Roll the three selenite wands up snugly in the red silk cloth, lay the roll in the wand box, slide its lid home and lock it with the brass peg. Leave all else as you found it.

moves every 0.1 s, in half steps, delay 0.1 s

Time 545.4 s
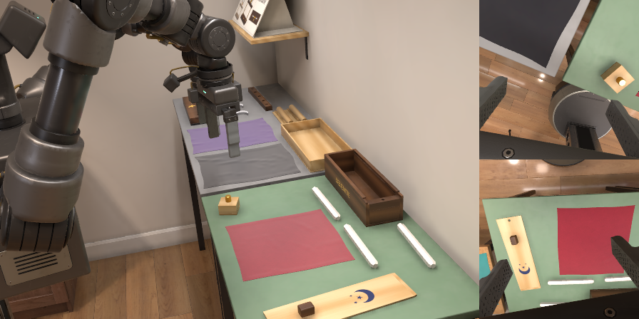C524 R480609509500600500463500593110e447521451 L464642625500600500537500407110e404559635

hold
R500496500 L500496500
R500486500e500486500 L500486500e500486500
R500470500e500470500 L500470500e500470500
R500456498e500456500 L500454498e500456500
R498446498e496452499 L500444498e500450498
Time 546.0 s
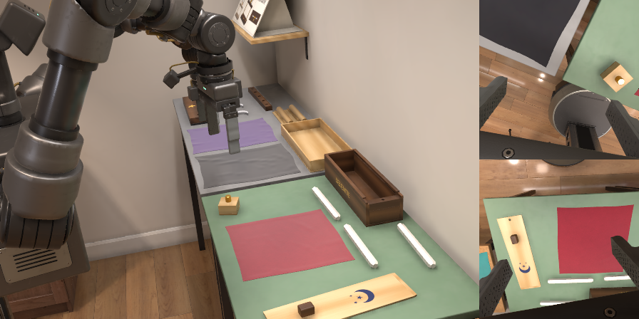C524 R480605509500600500463500593110e447516451 L464638625500600500537500407110e404554635

R498444498e496452499 L500444498e498450498
R500448500e498454500 L500450500e500452498
R500454500e500454500 L498454500e500454500
R500456500e500454500 L500456502e500454500
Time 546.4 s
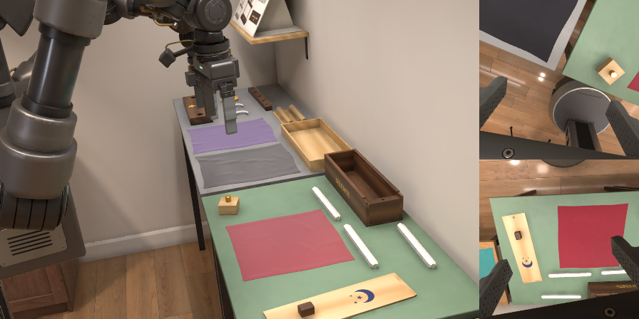C524 R480595509500600500463500593110e446507450 L464628625500600500537500407110e404544635

R500454500e500454500 L500452500e500454500
R500452500e500454500 L500454500e500454500
R500454500e500454500 L500454498e500454500
R500456500e500454500 L500456500e500456500
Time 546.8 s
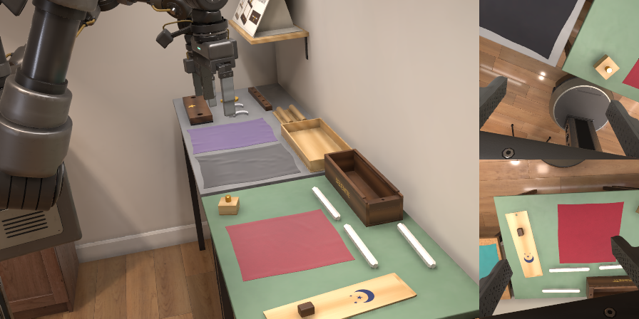C524 R480586509500600500463500593110e446498450 L464619625500600500537500407110e404535635

R500456500e500454500 L500454500e500454500
R500458500e502454500 L500458500e500456502
R500466500e506456501 L500466500e501460504
R500480500e506470501 L500480500e503474504
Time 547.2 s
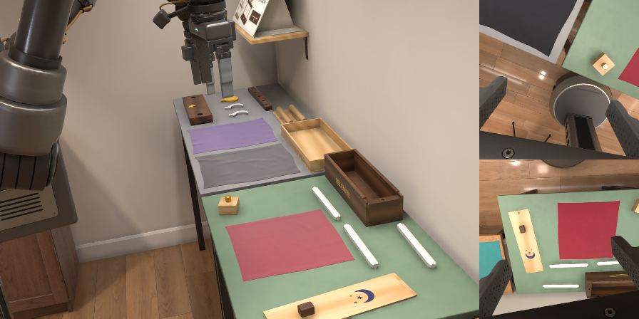C524 R480578509500600500463500593110e447489451 L464610625500600500537500407110e404527635

hold
L500500500
hold
hold
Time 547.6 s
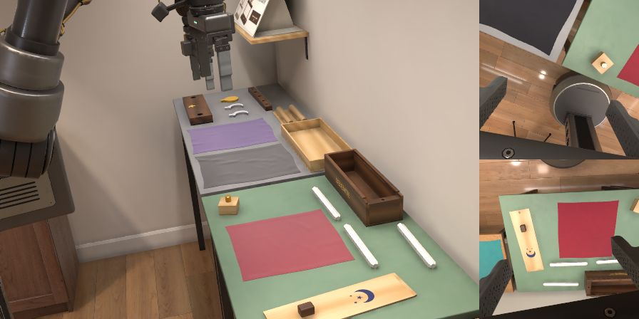C524 R480576509500600500463500593110e447488451 L464609625500600500537500407110e404525635

hold
B500500501
B501500506
R500498500 B504500515
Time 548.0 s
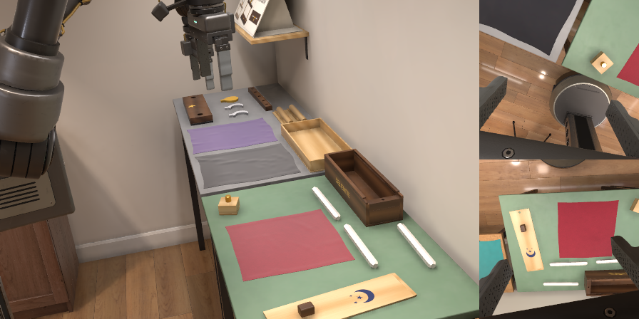C524 R480576509500600500463500593110e447488451 L464609625500600500537500407110e403525636

B506500527
L499500504 B509500537
B511500547
R499500504 L497500505 B513501556
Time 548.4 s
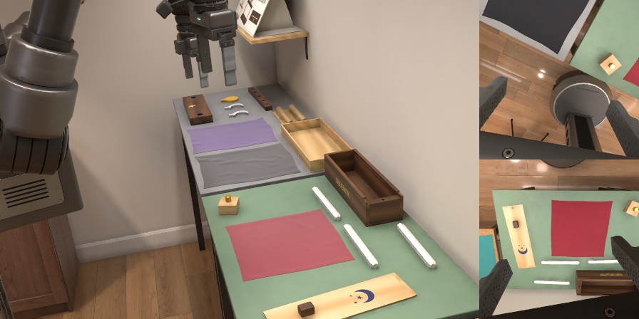C524 R482576519500600500456500590110e455488460 L456609634500600500544500410110e393525640

B514501565
R498500502 L496500501 B516501571
B517501576
B519501581
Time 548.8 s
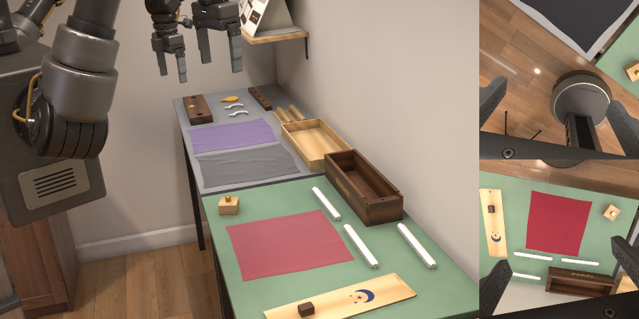C524 R481576543500600500440500580110e467488482 L434609651500600500560500420110e370525646

R498500502 B519502583
B520502584
L498500500 B519502585
B519502582
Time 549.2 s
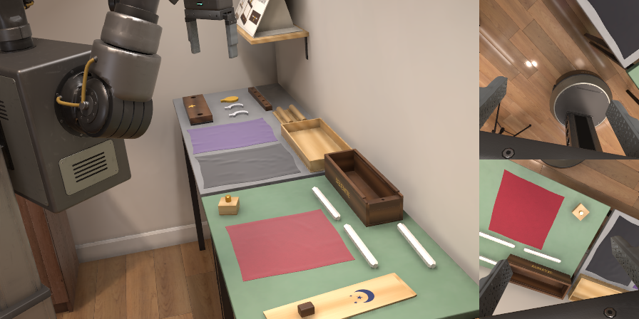C524 R475576574500600500422500563110e475488510 L403609667500600500577500437110e342525646

B518502580
L500498498 B518501576
B516501569
B515501563
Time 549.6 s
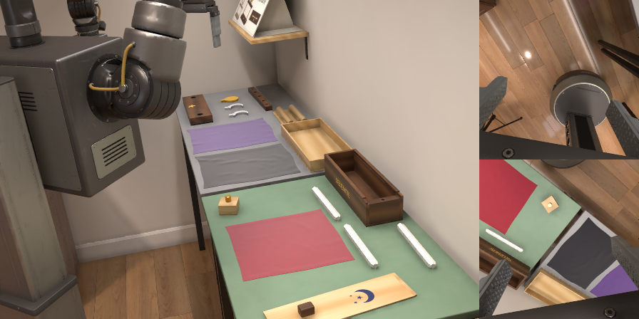C524 R462576600500600500410500544110e477488537 L371609674500600500590500456110e318525641

L502498498 B513501557
L502498498 B511501548
R502498498 B508501538
B506501527
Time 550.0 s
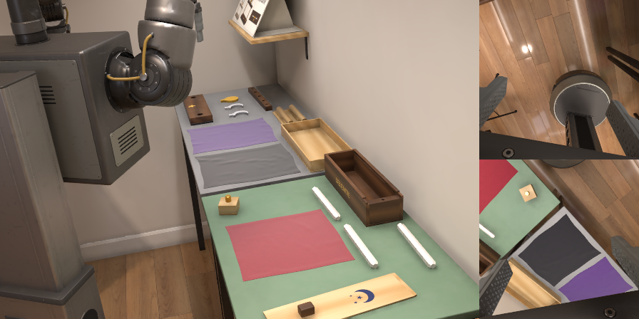C524 R450576616500600500405500530110e474488554 L349609675500600500595500470110e302525634

L504498497 B504500516
R505500495 L506498499
B501500495
B503500485
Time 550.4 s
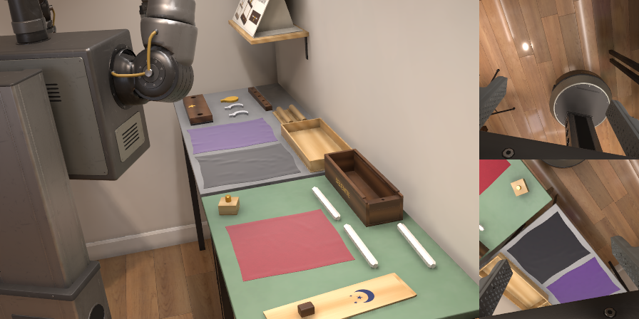C524 R447576619500600500403500526110e474488557 L344609675500600500596500474110e300525633

B505500474
L502500502 B507500464
L505502503 B509500454
L506500501 B512500446
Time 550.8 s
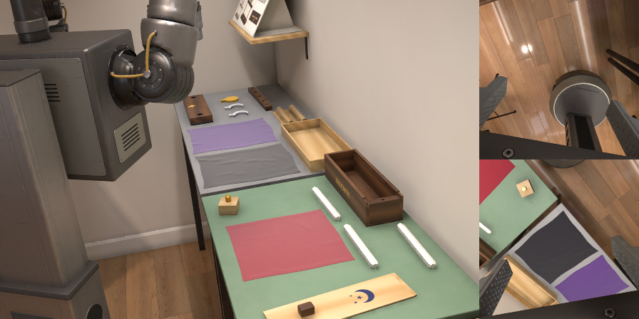C524 R455576616500600500406500534110e478488551 L357609680500600500594500466110e312525643

R504500499 B513500438
B514500432
R502500498 B515499425
B517499420
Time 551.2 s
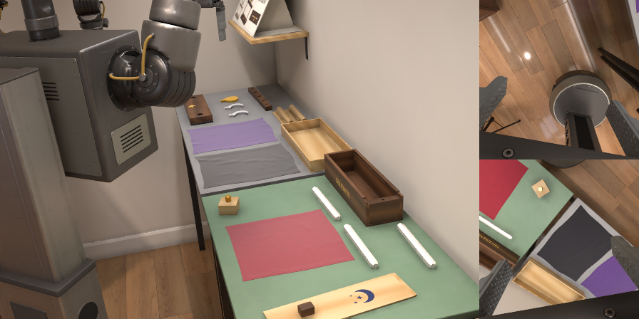C524 R473576607500600500413500550110e484488539 L387609688500600500587500450110e338525661

R502500498 L502500500 B518499416
L504500499 B518499413
B518499411
B518499411
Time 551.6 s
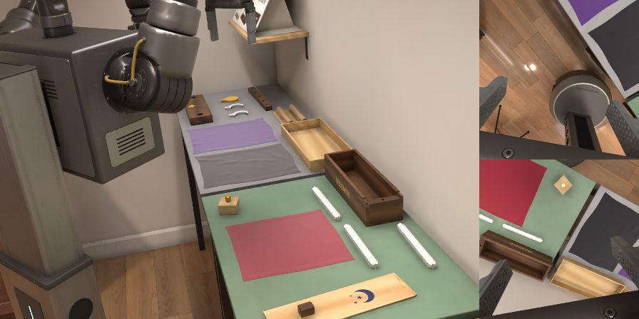C524 R493576591500600500427500569110e488488522 L429609690500600500573500431110e375525675

B518499413
B518499414
B517499417
B516499422
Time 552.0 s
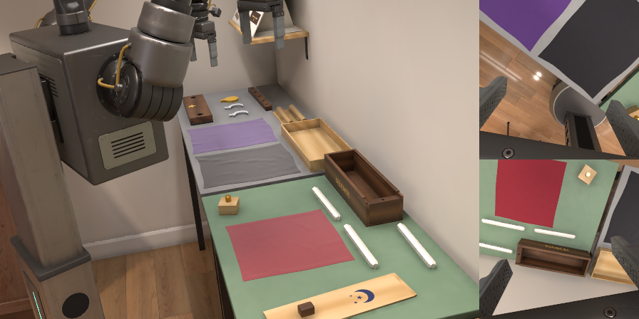C524 R509576571500600500446500584110e488488505 L470609681500600500554500416110e414525680

B515499427
L498498498 B514499436
B512499443
L496498501 B510499452
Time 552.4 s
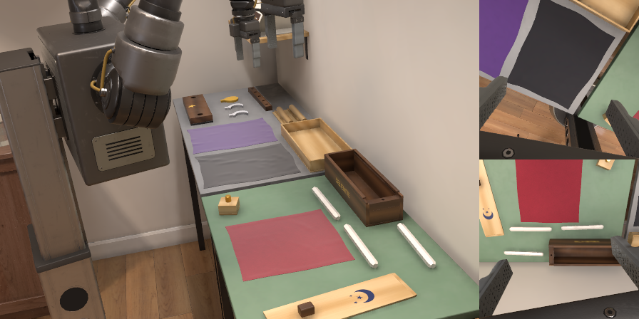C524 R518576551500600500463500593110e484488491 L502609667500600500537500407110e445525677

L496500503 B508500462
R496498503 B506500472
L496500503 B504500482
hold
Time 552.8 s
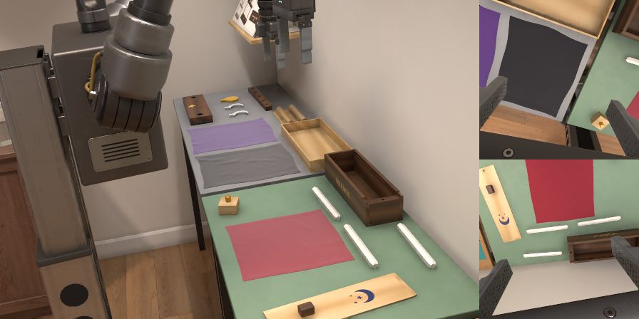C524 R521576540500600500473500596110e482488485 L517609657500600500527500404110e459525674

R498500502 L496498503
hold
hold
hold
